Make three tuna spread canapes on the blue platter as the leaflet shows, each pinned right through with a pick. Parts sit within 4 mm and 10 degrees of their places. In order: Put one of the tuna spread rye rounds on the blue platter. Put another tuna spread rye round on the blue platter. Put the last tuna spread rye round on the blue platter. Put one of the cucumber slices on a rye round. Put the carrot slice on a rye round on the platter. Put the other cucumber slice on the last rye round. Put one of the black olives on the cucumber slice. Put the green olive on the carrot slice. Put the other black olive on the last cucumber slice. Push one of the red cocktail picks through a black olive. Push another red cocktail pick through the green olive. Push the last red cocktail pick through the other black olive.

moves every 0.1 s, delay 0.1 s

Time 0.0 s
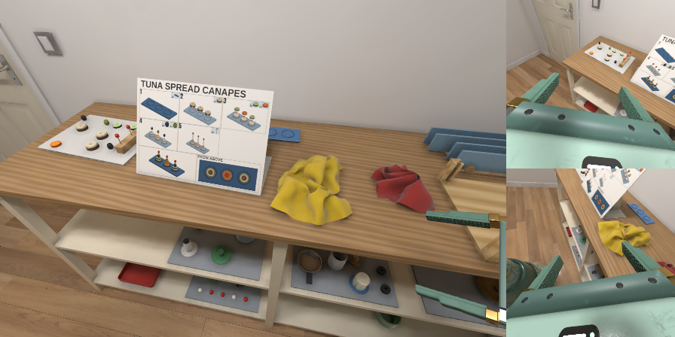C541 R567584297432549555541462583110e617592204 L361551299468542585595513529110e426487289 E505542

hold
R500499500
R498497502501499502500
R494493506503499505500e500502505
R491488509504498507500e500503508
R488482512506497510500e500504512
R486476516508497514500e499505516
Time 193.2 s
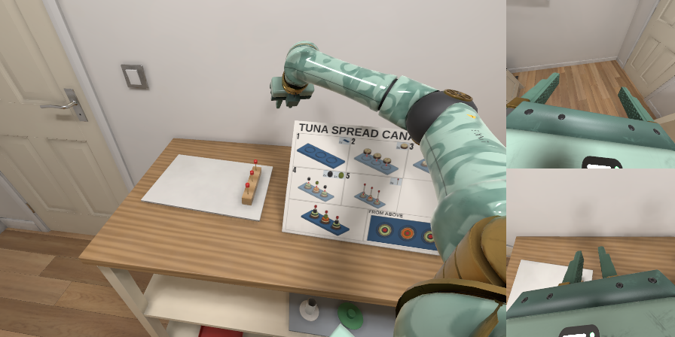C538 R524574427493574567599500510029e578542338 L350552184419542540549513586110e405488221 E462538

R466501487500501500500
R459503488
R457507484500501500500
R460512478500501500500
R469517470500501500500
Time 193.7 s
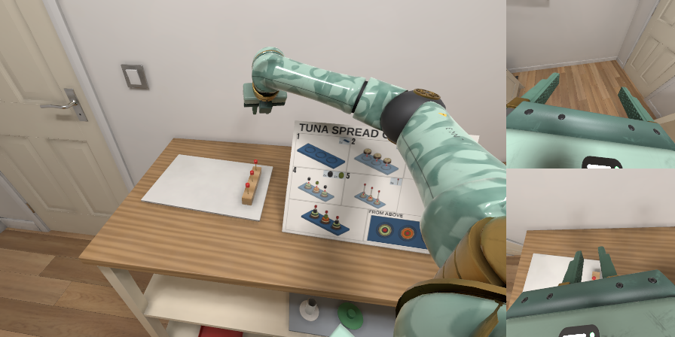C538 R504576419494574567600500509029e568543341 L351552184419543540549513586110e405488221 E462538

R479521464500501500500
R488523460e504504499
R495525459500501500500
R500526459
R502527459499501500500
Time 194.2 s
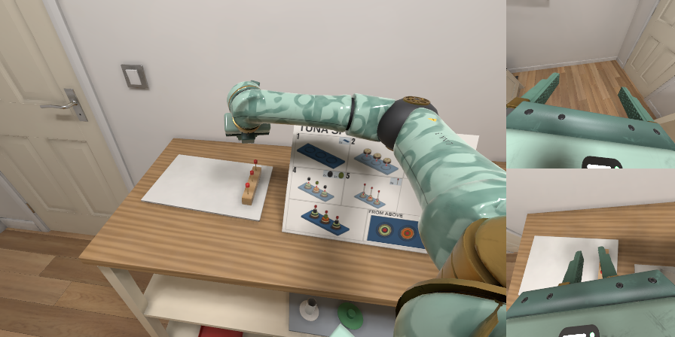C538 R496588398495574568600500507029e567546341 L350552184419543540549513586110e405488221 E462538

R503527461
R503526464499501500500
R502524471
R501520478
R499515485
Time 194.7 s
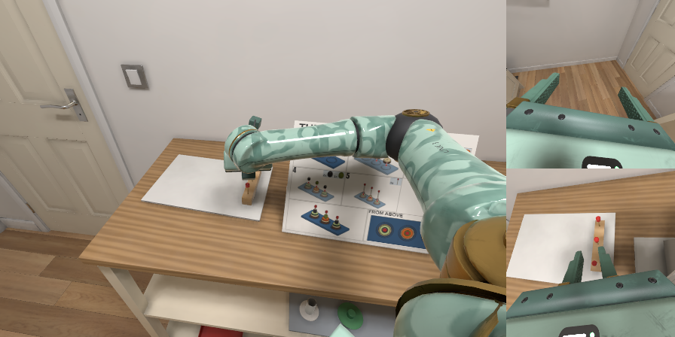C537 R497601381496574567600500505029e570552340 L350552184419542540549513586110e405488221 E462538

R499510491
R499505496
hold
R500500500
hold
R501500500
R501504504
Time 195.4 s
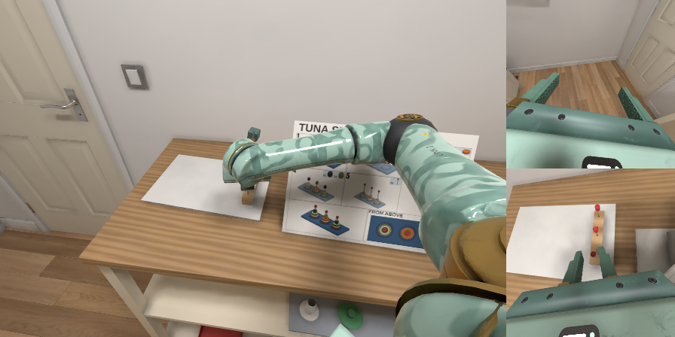C538 R496606376496574567600500505029e570554340 L350552184419542540549513586110e405488221 E462538

R502510508
R501515507
R501517504
R501514501
R500510499
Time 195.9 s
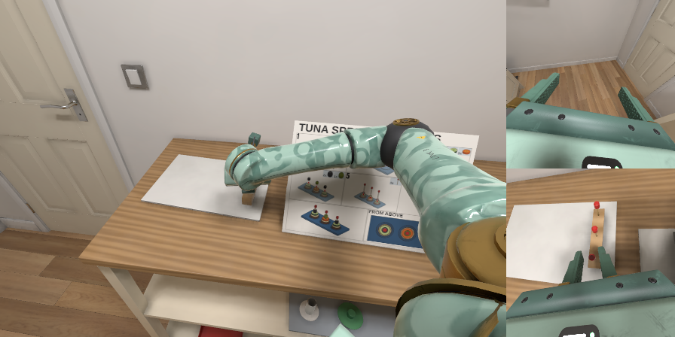C538 R497612379497574567600500505029e569556340 L351552184419543540549513586110e405488221 E462538

R500506500
R500503500
hold
hold
R500499500500500500481
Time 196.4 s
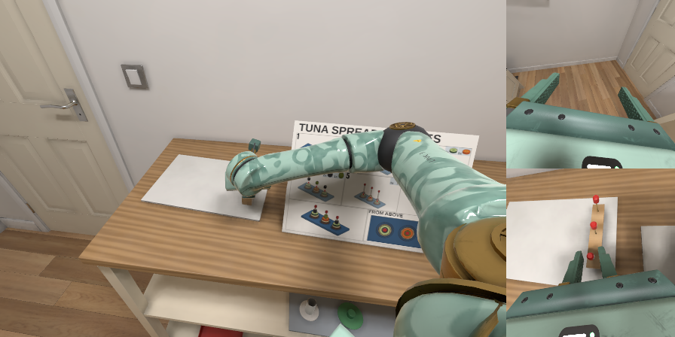C538 R497615379497574567600500505029e569557339 L350552184419542540549513586110e405488221 E462538

hold
hold
R500499499500500500497
hold
R500495499500500500497
R500490500500500500497
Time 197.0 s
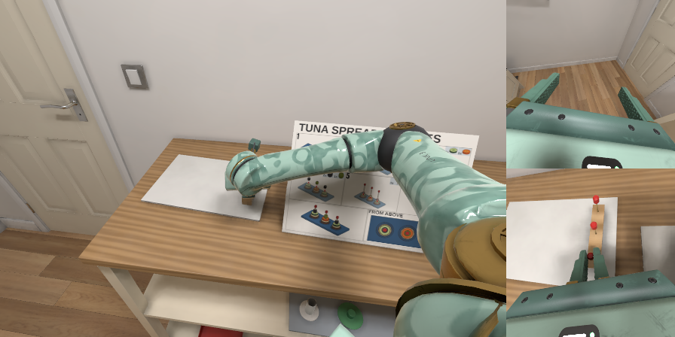C538 R497615379497574567600500505012e569557339 L350552184419542540549513586110e405488221 E462538

R501483500500500500505
R501476500
R501469500
R501462502e503482502
R500457505
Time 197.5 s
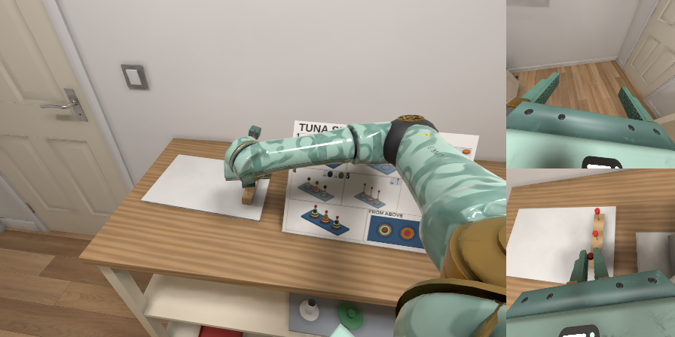C538 R497604379496574567600500506012e570553340 L350552184419542540549513586110e405488221 E462538

R501453510500500500500
R502453516500499500500
R503456522
R504461530500498500500
R504466536
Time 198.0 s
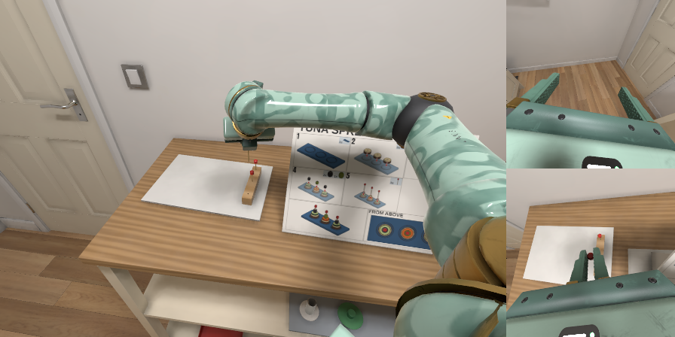C537 R498580386496574567600500507012e571544340 L351552184419542540549513586110e405488221 E462538

R505473541501498500500
R506480544501498500500
R506487543501498500500
R505494540501498500500
R505499534
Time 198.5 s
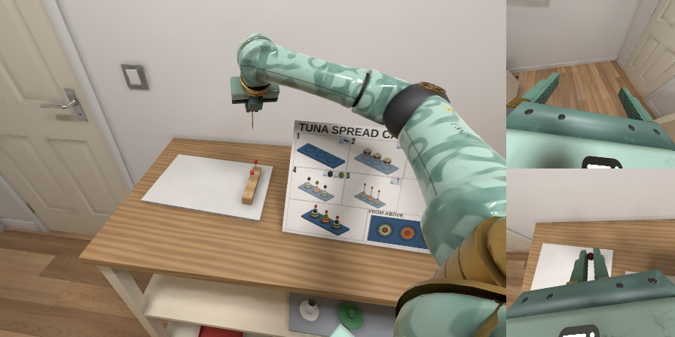C538 R500567408493575566599500511012e568541341 L351552184419542540549513586110e405488221 E462538

R504501527
R503502519
R502503513
R501502506
hold
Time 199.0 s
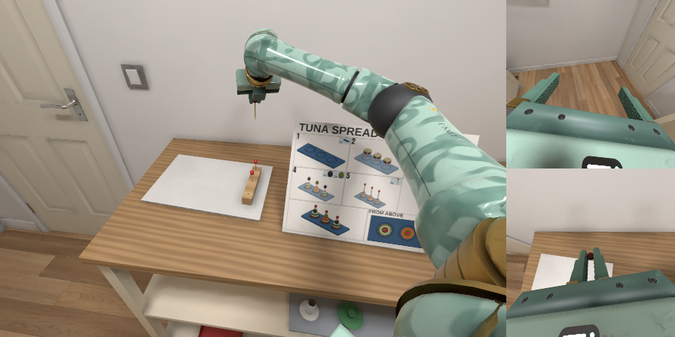C538 R502568422492574566599500512012e562541343 L351552184419542540549513586110e405488221 E462538

hold
hold
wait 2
B500499500
B498497500
B494493500
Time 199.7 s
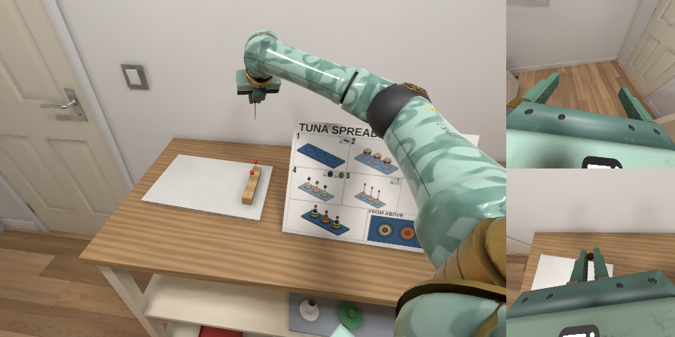C537 R502568422492574567599500512012e562541343 L351552184419543540549513586110e405488221 E462538

B491489500
B489485500
B487482500
B484479500
B482475500
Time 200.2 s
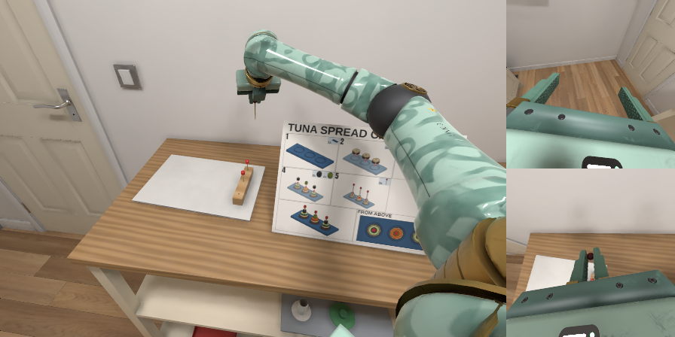C538 R502568422492574567599500512012e562541343 L351552184419543540549513586110e405488221 E462538

B479472500
B477469500
B475467499
B474465499
B473463500
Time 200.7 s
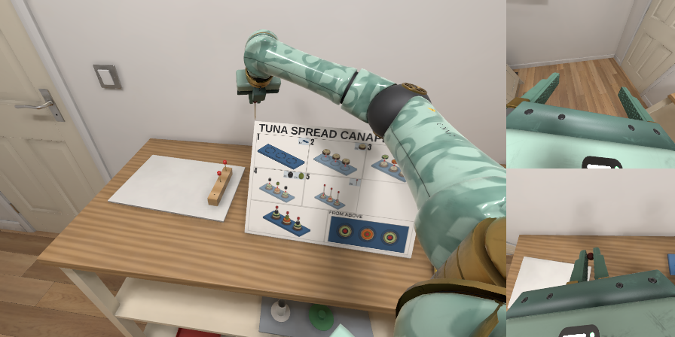C538 R502568422492574567599500512012e562541343 L351552184419543540549513586110e405488221 E462538

B471462500
B470460500
B470459500
B470459500
B470459500
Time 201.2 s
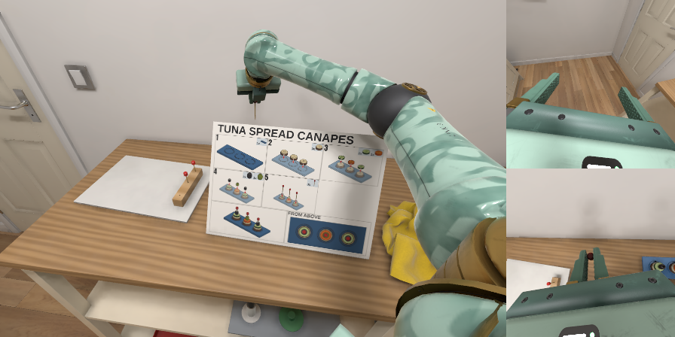C537 R502568422492574567599500512012e565541343 L351552184419542540549513586110e408488221 E462538

B469459500
B470460499
B471461499
B472463500
B473464500
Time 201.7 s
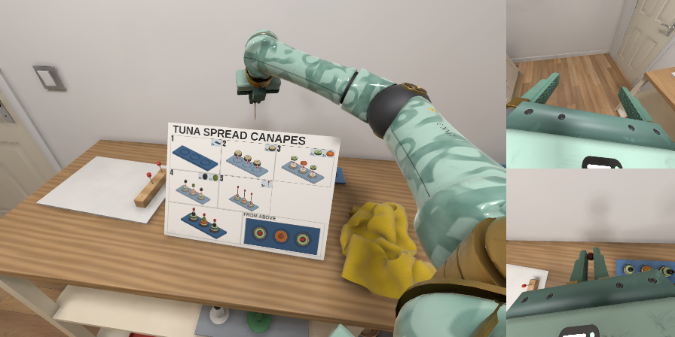C537 R502568422492574567599500512012e562541343 L350552184419542540549513586110e405488221 E462538

B475466500
B476468500
B478471500
B481474500
B483477500
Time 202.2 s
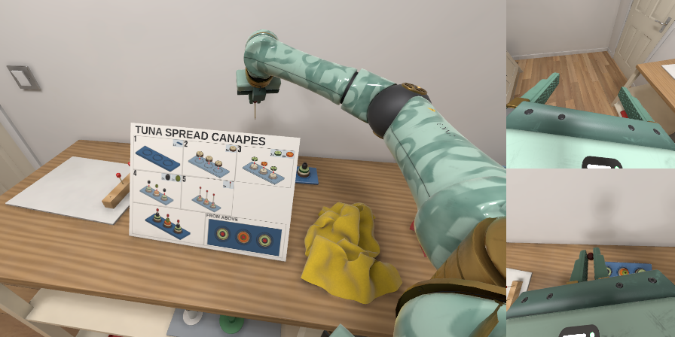C538 R502568422492574566599500512012e562541343 L350552184419542540549513586110e405488221 E462538

B485480500
B488484500
B491487500
B493491499
B496495500
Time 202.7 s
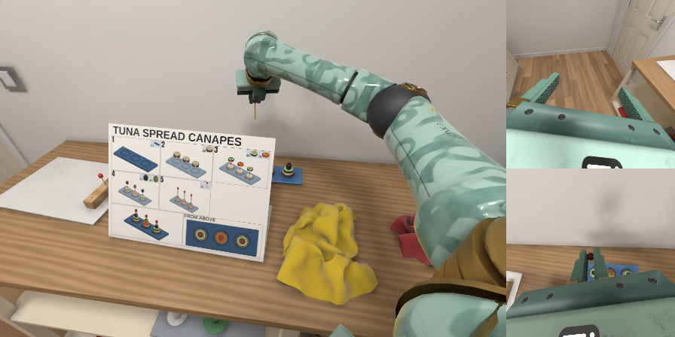C537 R502568422492574567599500512012e562541343 L350552184419542540549513586110e405488221 E462538

hold
hold
hold
hold
hold
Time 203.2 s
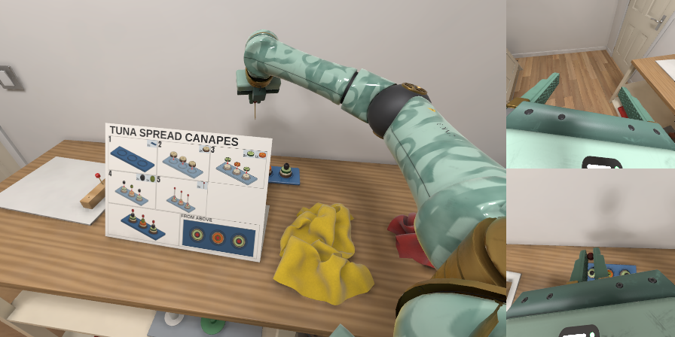C538 R502568422492574567599500512012e563541343 L351552184419543540549513586110e405488221 E462538

R497503496500498500500
R494508494500495500500
R493514493500492500500
R493519493499490500500
R494522494499487500500
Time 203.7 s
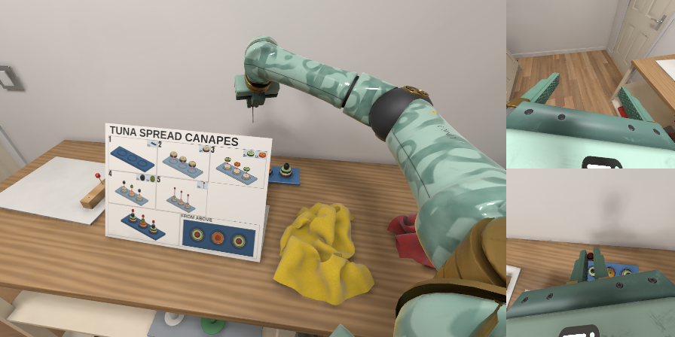C538 R500571420488574566598500519012e564543342 L351552184419543540549513586110e405488221 E462538

R493524494499483500500
R494526494499482500500
R494526494499482500500
R494526494499482499500
R495525495499483500500
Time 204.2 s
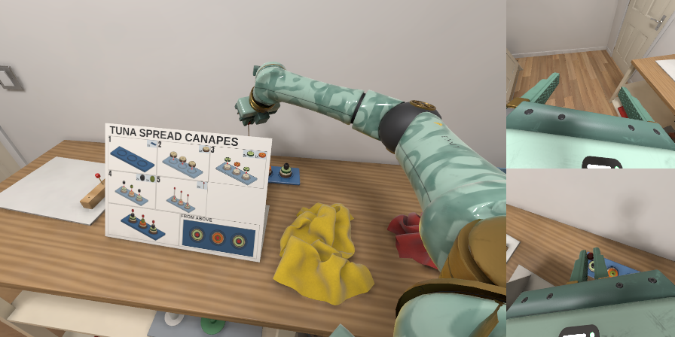C538 R496585417470575558589500547012e569549341 L351552184419543540549513586110e405488221 E462538

R496523495499486500500
R498521496499489500500
R499517497499492500500
R499512498500495500500
R499506499500497500500
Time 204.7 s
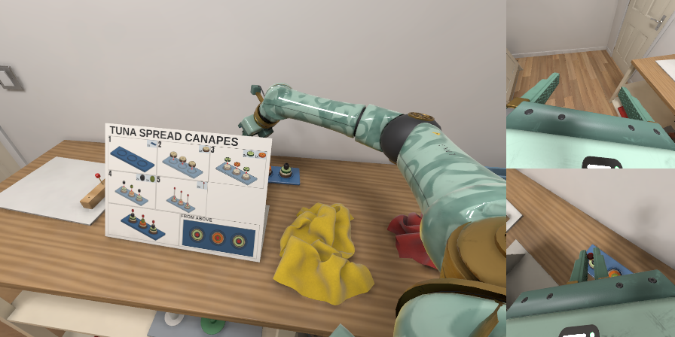C538 R494596415458576549576500566012e571553340 L351552184419543540549513586110e405488221 E462538

hold
hold
hold
R500503498501500500500
R499507497501500501500
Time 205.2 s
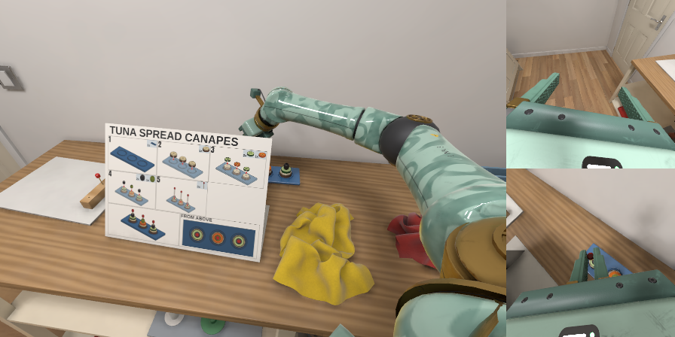C538 R494599415456576547573500568012e571554340 L351552184419542540549513586110e405488221 E462538

R500508498
R500508499
R500510500
R500512500
R500514500
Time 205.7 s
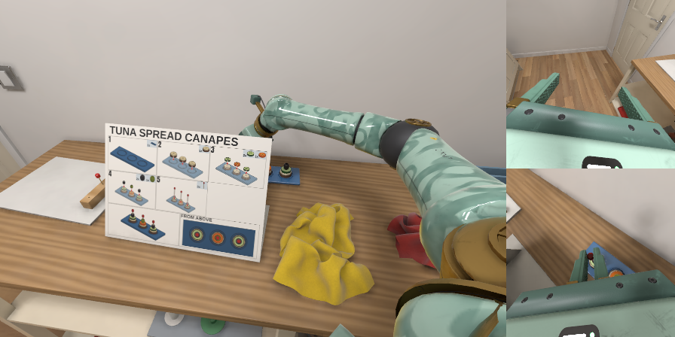C538 R493603414455576548573500568012e571556339 L351552184419542540549513586110e405488221 E462538

R500515500501500500500
R500514500
R501513500
R501511499
R500508500
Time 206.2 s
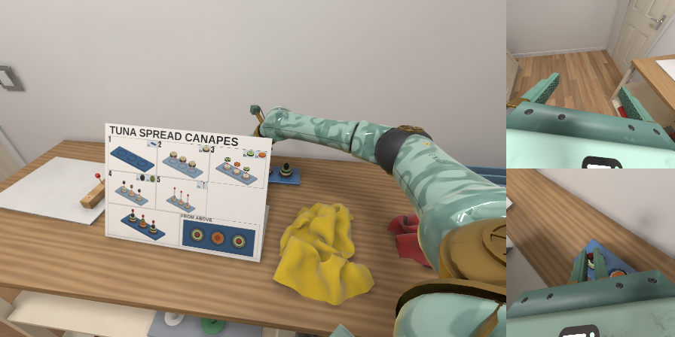C538 R493610414455575548573500568012e570559339 L351552184419543540549513586110e405488221 E462538

R500505500
R500502499500500500510
hold
R500500500500500500508
R500500500
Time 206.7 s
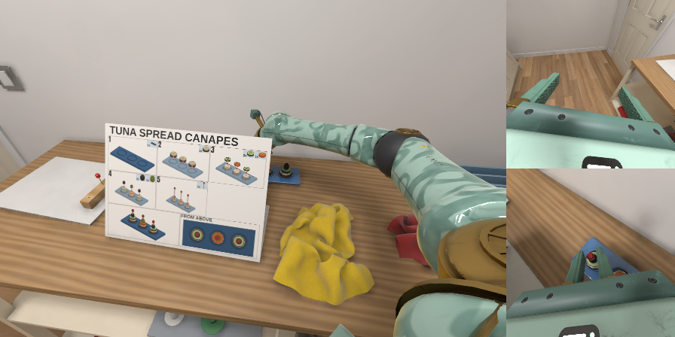C538 R493614414455575548573500568022e569560339 L351552184419543540549513586110e405488221 E462538

hold
hold
R501493499
R501486500
R500477500500501500500
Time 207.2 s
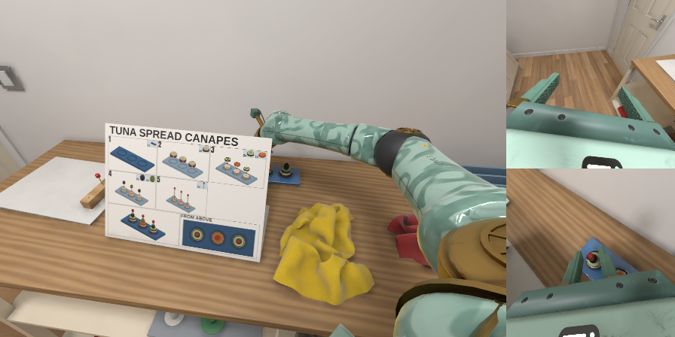C538 R493612414455575548573500568029e570560339 L351552184419543540549513586110e405488221 E462538

R500469501500503500500
R501461501500508500500e502482503
R502457502501513501500
R503459503501516501500
R504464504501518500500
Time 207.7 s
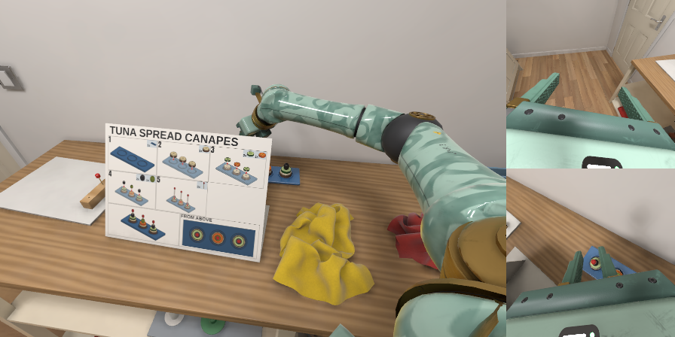C537 R494593415462574555582500557029e571553340 L351552184419542540549513586110e405488221 E462538

R503466504501519500500
R503467505501519501500
R504466505501518500500
R506466506501516500500
R506468509501513500500
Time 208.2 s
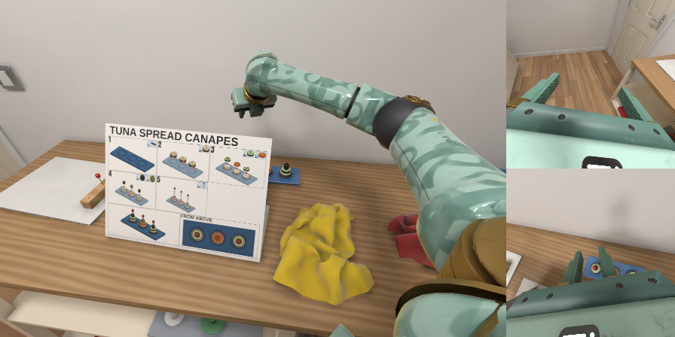C538 R496575418482574565596500526029e566546342 L351552184419542540549513586110e405488221 E462538

R506473511501510500500
R506486510
R505498508500502500500
R504501505
hold
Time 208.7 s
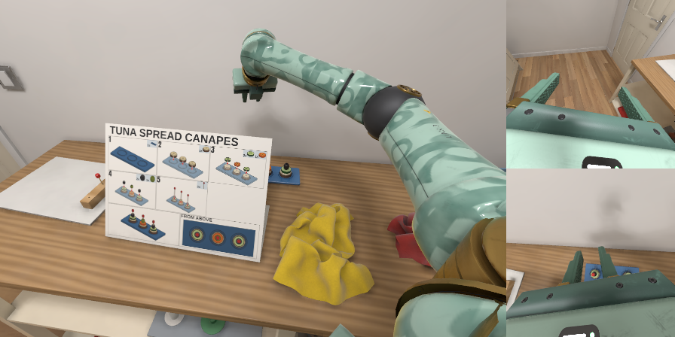C538 R499567423490573567599500514029e561542343 L351552184419542540549513586110e405488221 E462538

R500500500
hold
hold
B501502500
B504505500
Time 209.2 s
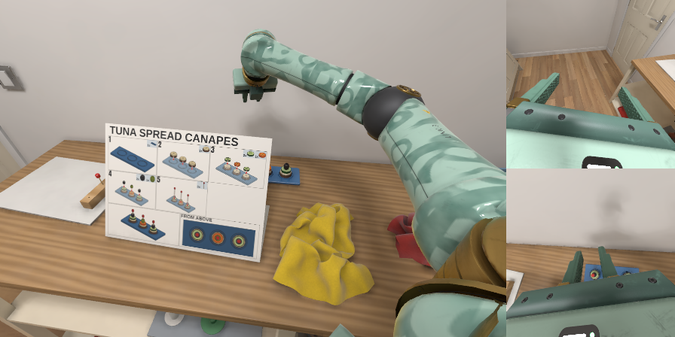C538 R499567423490573568599500514029e560542343 L351552184419542540549513586110e405488221 E462538

B506508500
B509512500
B512516500
B514519500
B516522499
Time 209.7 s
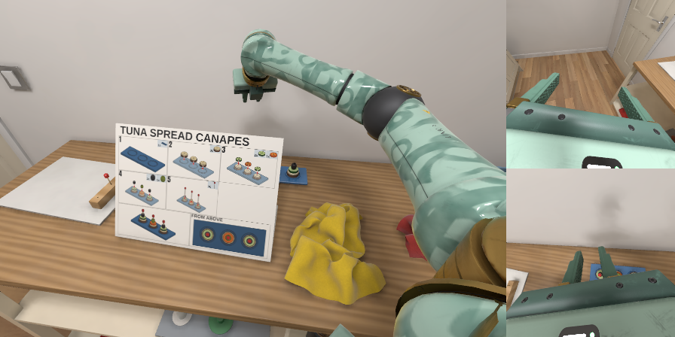C538 R499567423490573568599500514029e561542343 L350552184419542540549513586110e406488221 E462538

B518525499
B520528500
B522531500
B524533500
B525535499
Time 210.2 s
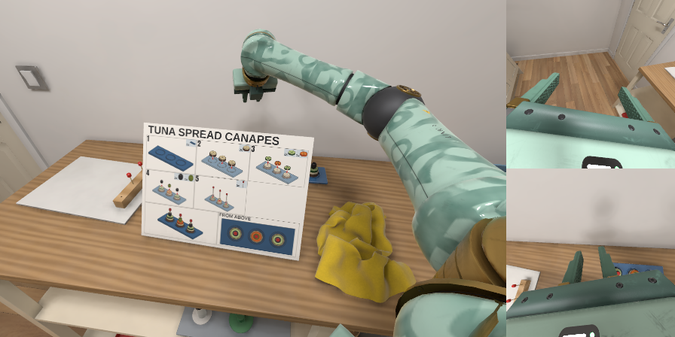C538 R499567423490573568599500514029e560542343 L350552184419542540549513586110e405488221 E462538

B526537499
B528538500
B528539500
B528539499
B529540499
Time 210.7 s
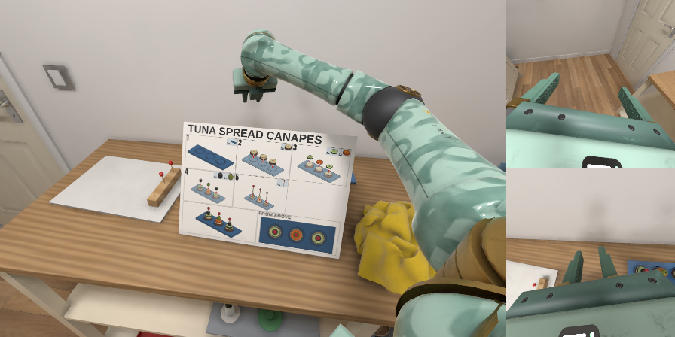C538 R499567423490573568599500514029e563542343 L351552184419543540549513586110e408488221 E462538

B529540500
B529540500
B529539499
B528538499
B526536500
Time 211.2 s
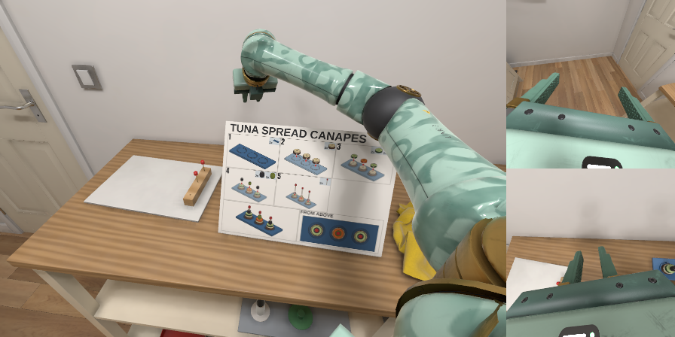C537 R499567423490573568599500514029e563542343 L351552184419543540549513586110e408488221 E462538

B525535500
B524533500
B523531499
B521529499
B518526500
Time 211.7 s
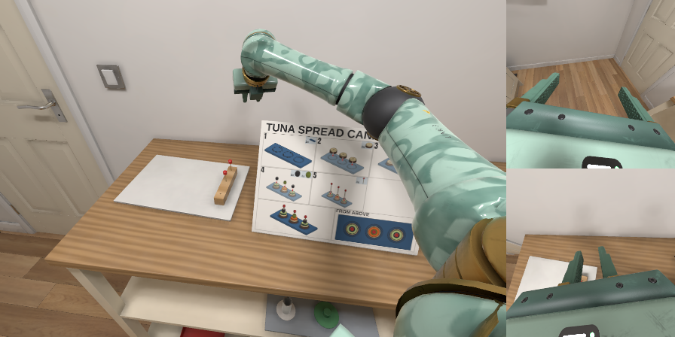C538 R499567423490573568599500514029e563542343 L351552184419543540549513586110e407488221 E462538

B516522500
B514519500
B512516500
B510513500
B507510500
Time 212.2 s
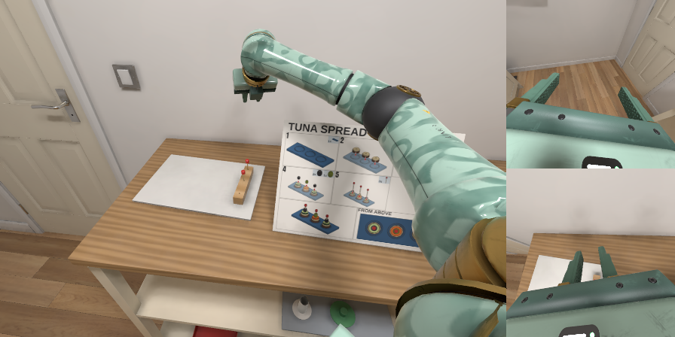C538 R499567423490573568599500514029e561542343 L351552184419543540549513586110e405488221 E462538

B504506500
hold
hold
hold
hold
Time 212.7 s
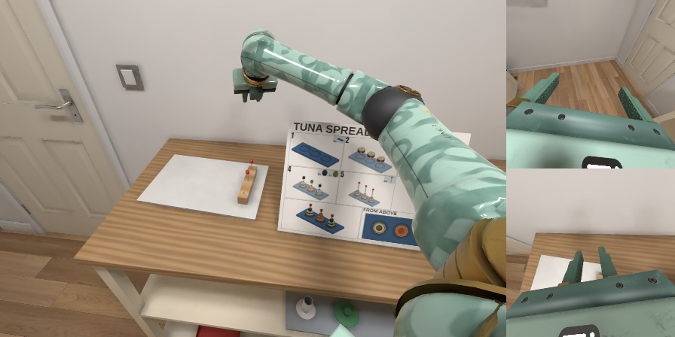C538 R499567423490573568599500514029e560542343 L350552184419542540549513586110e405488221 E462538

R499500499
R496502496
R493505492500501500500
R491512487500502500500
R491520482500504500500
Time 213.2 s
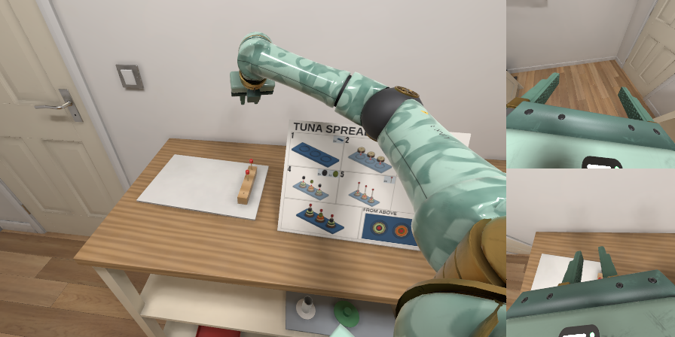C538 R497569421491573568599500513029e560543343 L351552184419542540549513586110e405488221 E462538

R493529475501506500500
R495534471501507500500
R498538469500508500500
R500540468500509500500
R502540469500508500500
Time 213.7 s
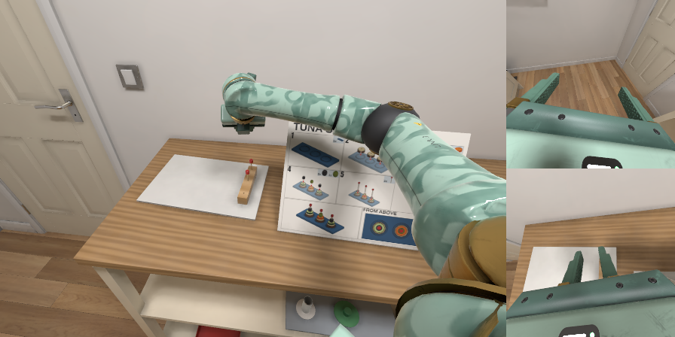C538 R494586406500572569600500500029e562549342 L351552184419543540549513586110e405488221 E462538

R502537471500507500500
R503531475500506500500
R503525480500504500500
R503517486500502500500
R502511491
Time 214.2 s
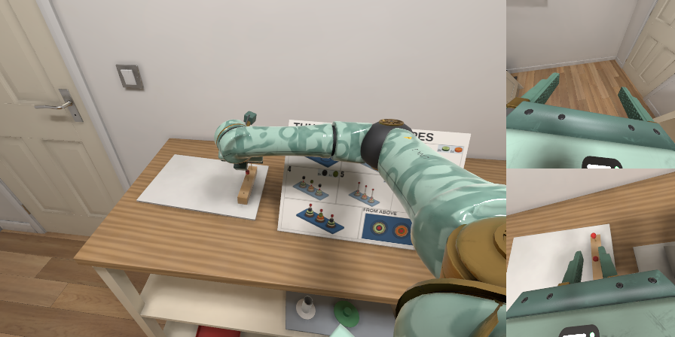C538 R496604393507572569599500490029e562557341 L351552184419543540549513586110e405488221 E462538

hold
R500501499
R500500500500501500500
hold
hold
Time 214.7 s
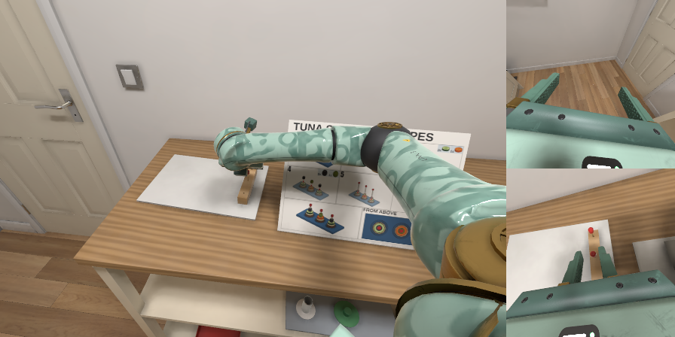C538 R496606391508572569599500488029e562558341 L351552184419542540549513586110e405488221 E462538

R501504504
R502509509
R502514508
R501517504e498502500
R501514501e498502500
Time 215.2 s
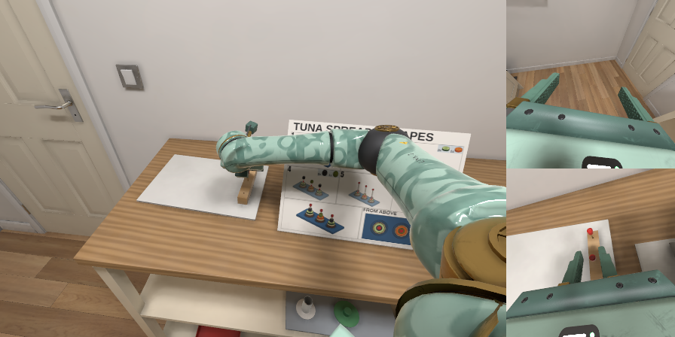C538 R496611394508572569599500488029e562559341 L351552184419543540549513586110e405488221 E462538

R500510500
R500506499
R501502499
R501500500
hold
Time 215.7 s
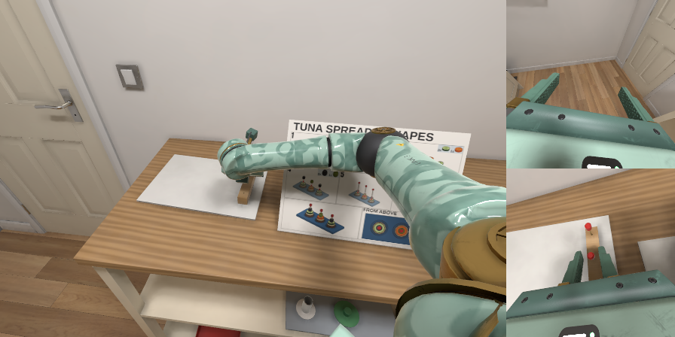C538 R497615394508572569599500488029e561560340 L351552184419542540549513586110e405488221 E462538

hold
R500500500500500500480
hold
hold
hold
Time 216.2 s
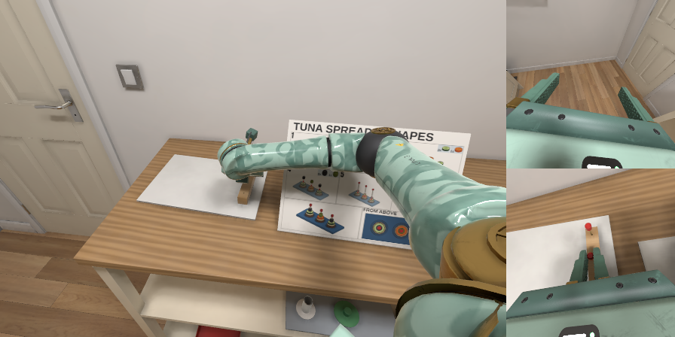C538 R497615395508572569599500488012e561561340 L351552184419542540549513586110e405488221 E462538

R500499499
R500495499500500500496
R500489500
R501482500
R500477499
R500469500
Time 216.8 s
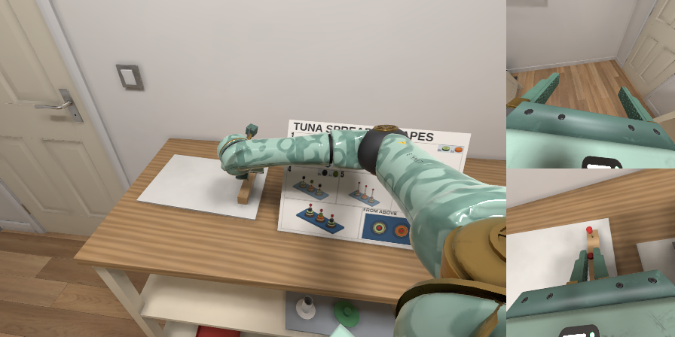C538 R497610395508572569599500488012e562559341 L351552184419542540549513586110e405488221 E462538

R501462501
R502456503
R502452506500499499500
R502451510500498500500
R504453515500498500500
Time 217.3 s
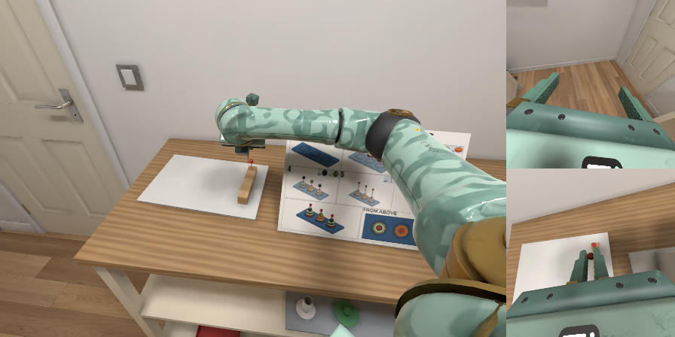C538 R497592395507572569599500489012e563551342 L351552184419542540549513586110e405488221 E462538

R506456522500498500500
R508461528500498500500
R509471533
R509481534501499500500
R508491531501499500500
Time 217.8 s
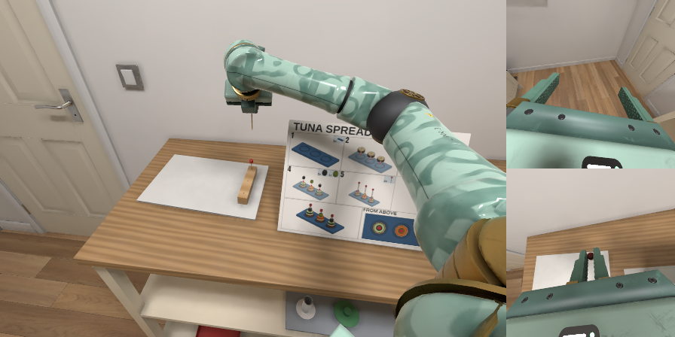C537 R500568409505572569600500493012e562544343 L351552184419542540549513586110e405488221 E462538

R508497526501499500500
R506502519
R504503512
R502503505
R501501501
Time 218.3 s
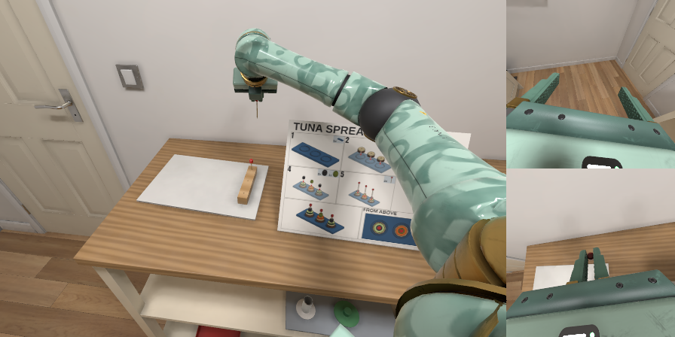C538 R504566422504572569600500494012e559543343 L351552184419542540549513586110e405488221 E462538

hold
hold
B499499500
B497496500
B495491500
B492486500
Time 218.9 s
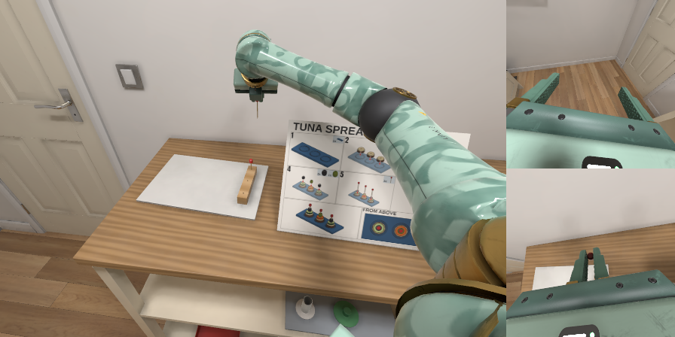C538 R504566422504572570600500494012e560543343 L351552184419543540549513586110e406488221 E462538

B488481501
B485476501
B483473501
B481469501
B478466500
